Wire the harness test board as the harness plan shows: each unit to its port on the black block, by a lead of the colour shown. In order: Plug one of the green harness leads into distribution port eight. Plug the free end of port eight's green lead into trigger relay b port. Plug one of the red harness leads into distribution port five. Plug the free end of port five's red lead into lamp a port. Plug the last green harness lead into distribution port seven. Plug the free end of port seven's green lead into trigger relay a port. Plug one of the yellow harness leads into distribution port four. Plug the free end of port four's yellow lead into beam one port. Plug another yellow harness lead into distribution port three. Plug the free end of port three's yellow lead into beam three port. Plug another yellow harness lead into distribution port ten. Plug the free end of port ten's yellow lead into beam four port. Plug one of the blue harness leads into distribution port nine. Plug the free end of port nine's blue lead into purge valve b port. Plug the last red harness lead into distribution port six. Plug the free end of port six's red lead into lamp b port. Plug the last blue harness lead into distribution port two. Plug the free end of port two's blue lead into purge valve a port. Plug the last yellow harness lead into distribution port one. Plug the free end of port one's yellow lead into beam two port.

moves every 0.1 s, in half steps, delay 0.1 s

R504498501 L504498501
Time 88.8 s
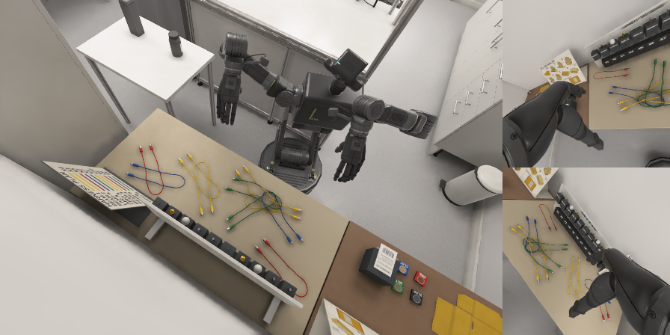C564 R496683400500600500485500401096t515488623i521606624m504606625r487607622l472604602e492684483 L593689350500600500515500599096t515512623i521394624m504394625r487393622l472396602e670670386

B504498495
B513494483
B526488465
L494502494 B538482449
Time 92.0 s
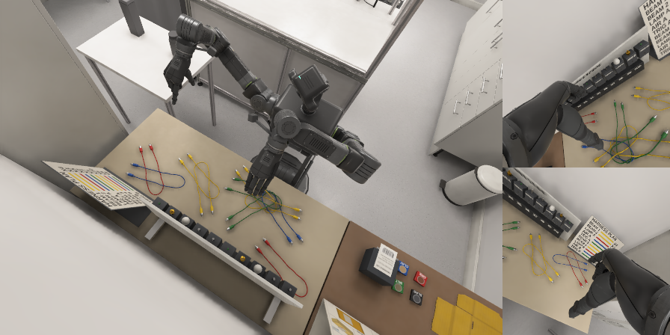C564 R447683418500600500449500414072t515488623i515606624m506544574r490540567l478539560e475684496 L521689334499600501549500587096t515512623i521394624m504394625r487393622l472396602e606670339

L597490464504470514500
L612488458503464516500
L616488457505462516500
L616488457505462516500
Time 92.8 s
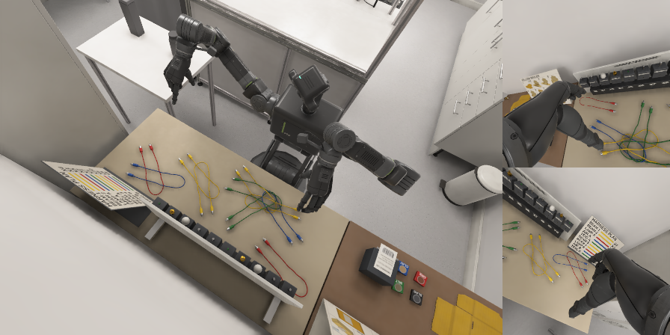C564 R448683418500600500449500414072t515488623i515606624m506544574r490540566l479539560e475684497 L561685318478598500506501600096t515512623i521394624m504394625r487393622l472396602e642676332

L609492459503478510500e587528507
L597494464502484505500
L578496470501490504500
L549498481499494502500
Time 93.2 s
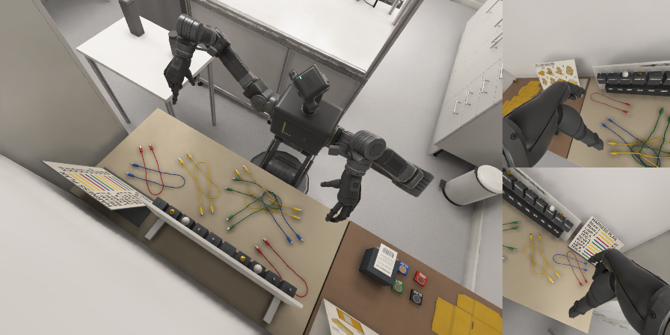C564 R448683418500600500449500414072t515488623i515606624m506544574r490540566l479539560e475685497 L579684311473596499494500600096t515512623i521394624m504394625r487393622l472396602e657681333

L525498489
hold
L503498499
hold
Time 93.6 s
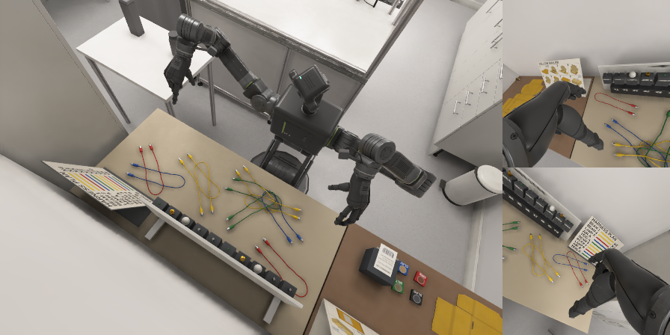C564 R448683418500600500449500414072t515488623i515606624m506544574r490540566l479539560e475685497 L582684310472596498493500600096t515512623i521394624m504394625r487393622l472396602e659683333

hold
hold
hold
L502498501
L504498501
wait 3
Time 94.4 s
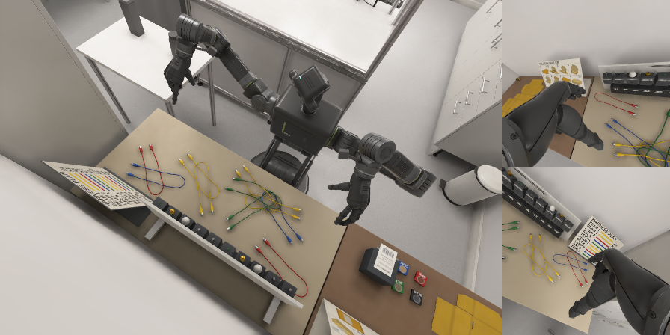C564 R448683418500600500449500414072t515488623i515606624m506544574r490540566l479539560e475685496 L583684310473596498493500600096t515512623i521394624m504394625r487393622l472396602e659682333

hold
R501498498
R499498496496502499500
R498500493492502497500
R497504490489504494500
R494506487487506494500e497512508
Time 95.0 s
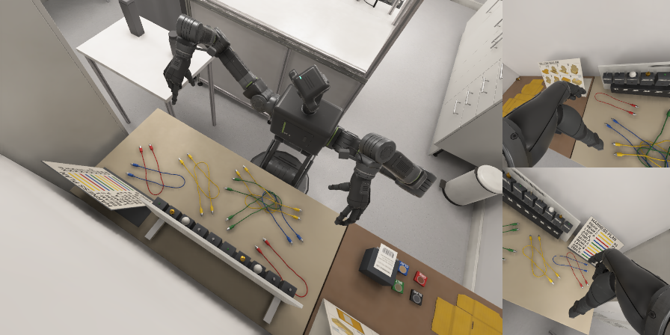C564 R447683417501600497448498415072t515488623i515606624m506544574r490540566l479539560e474686497 L583684310473596498493500600096t515512623i521394624m504394625r487393622l472396602e659682333

R491506482484508492500e497514509
R490506480478508490500e494520511
R490508473473510486500e490528509
R488508468469512485500e489532509
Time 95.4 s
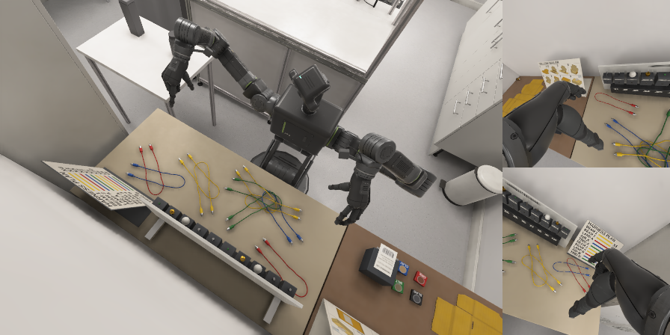C564 R446685413507599485443492418072t515488623i515606624m506544574r490540566l479539560e473689498 L583684310473596498493500600096t515512623i521394624m504394625r487393622l472396602e659682333

R487508464468512483500e487536508
R488506462465512479500e485540507
R490506456460510476500e483544507
R491502452457510472500e482548504
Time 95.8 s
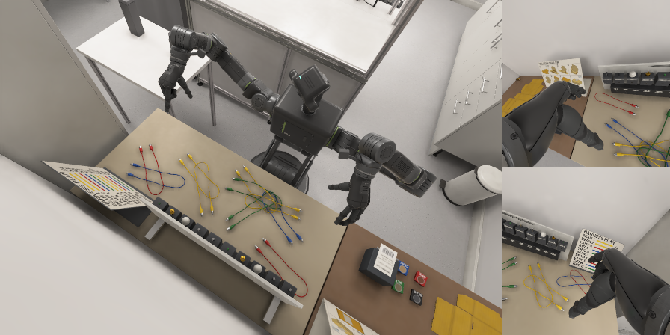C564 R443686406517592463435482426072t515488623i515606624m506544574r490540566l479539560e471696500 L582684310473596498493500600096t515512623i521394624m504394625r487393622l472396602e659682333

R495498447453510469500e480550502
R498496444453510465500e480552497
R503490442450508460500e479556495
R506486441449504457500e478556490
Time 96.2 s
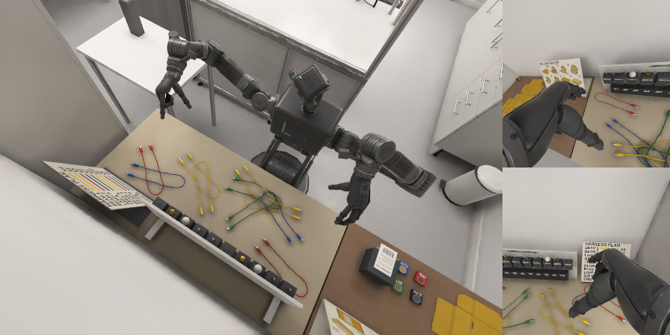C564 R443685395531571437426476437072t515488623i515606624m506544574r490540566l479539560e467706499 L582684310473596498493500600096t515512623i521394624m504394625r487393622l472396602e659683333

R510478440445500456500e475560485 L503498499
R515474439444498453500e476556479
R520466443444496455500e475556474
R520460448444494460500e475554468
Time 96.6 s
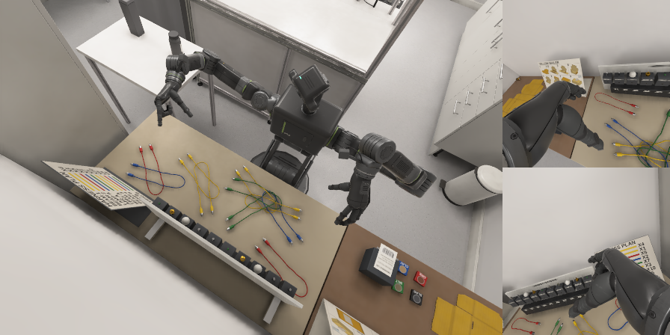C564 R445680383547533418419479445072t515488623i515606624m506544574r490540566l479539560e462716496 L582684310473596498493500600096t515512623i521394624m504394625r487393622l472396602e659683333

R520450454441492467500e474554464
R519446462441492475500e475548462
R519440475438496489500
R518436489437502504500
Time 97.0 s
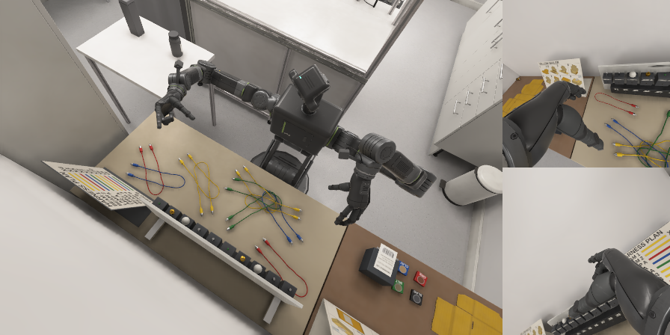C564 R449670374554491417418476449072t515488623i515606624m506544574r490540566l479539560e458726488 L582684310473596498493500600096t515512623i521394624m504394625r487393622l472396602e659682333

R518434504436510520500
R521432520433518536500e486530461
R526434534431528548500e488530462
R534442548429536558500e490530463
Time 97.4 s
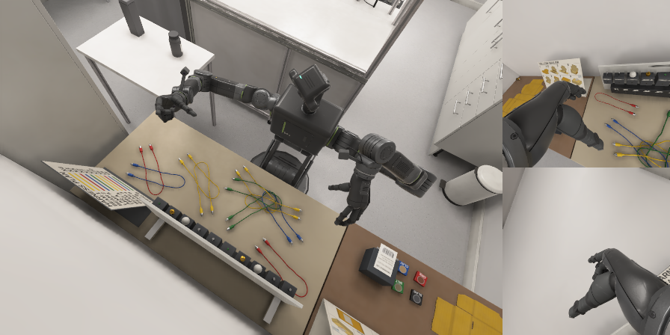C564 R452656376553464423421446471072t515488623i515606624m506544574r490540566l479539560e455732481 L582684310473596498493500600096t515512623i521394624m504394625r487393622l472396602e659683333

R544452557427544566500e491530465
R555470561425548569500e491530459
R565490556424546567500e491532452
R572512544424536561500e492532444
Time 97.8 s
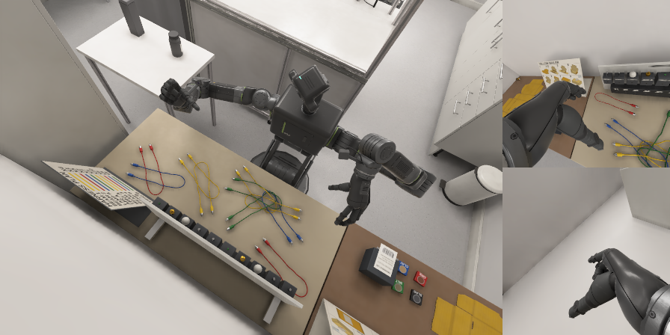C564 R460648386549450429451416525072t515488623i515606624m506544574r490540566l479539560e453738474 L582684310473596498493500600096t515512623i521394624m504394625r487393622l472396602e659683333

R579536523429520552500e491530427
R583552493439496542500e490522406
R583560463455476531500e492510396
R585556445472460526500e493494392
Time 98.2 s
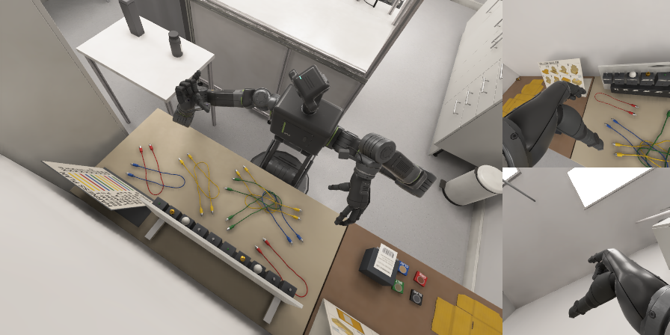C564 R475655390561440449480426564072t515488623i515606624m506544574r490540566l479539560e452742458 L582684310473596498493500600096t515512623i521394624m504394625r487393622l472396602e659682333

R589550440486454523500e497480398
R594546443493452525500e502470401
R598544449495452528500e507460407
R600548454495452532500e510450410
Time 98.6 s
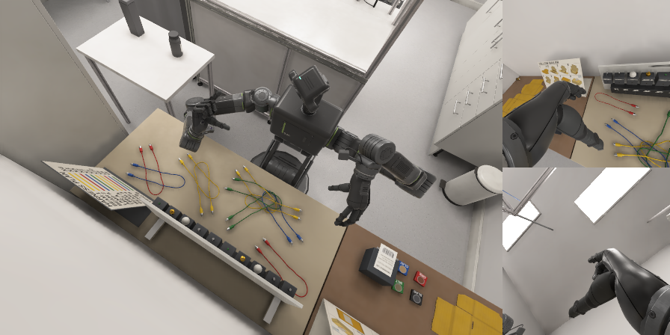C564 R492665380581446476472429564072t515488623i515606624m506544574r490540566l479539560e452737440 L582684309473596498493500600096t515512623i521394624m504394625r487393622l472396602e659682333

R603552459498454535500e514442412
R600554467499456540500e519438420
R597556476500456542500e524432424
R591558483501456547500e529426428
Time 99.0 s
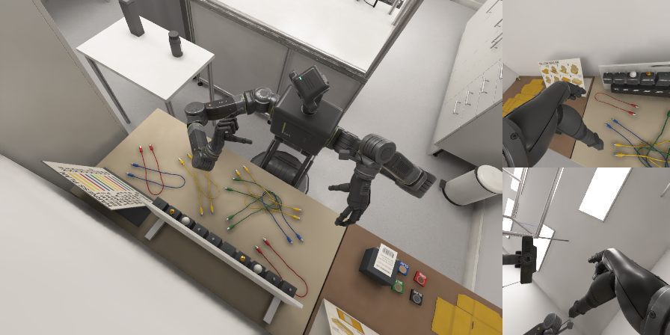C564 R512676373594467504470423557072t515488623i515606624m506544574r490540566l479539560e455726424 L583684309473596498493500600096t515512623i521394624m504394625r487393622l472396602e659682333

R585562487501460551500e534424433
R577566491500464555500e538422439
R576576494496466560500e545418442
R571590497493468570500e554416442
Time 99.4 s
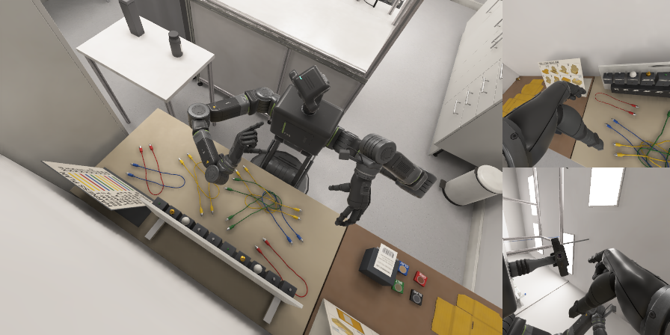C564 R528690372596499529483415550072t515488623i515606624m506544574r490540566l479539560e462711412 L583684309473596498493500600096t515512623i521394624m504394625r487393622l472396602e659683333

R569604496485470580500e564414444
R556614496480474584500e569416446
R538616494473474584500e576422452
R513608492471476579500e574428462
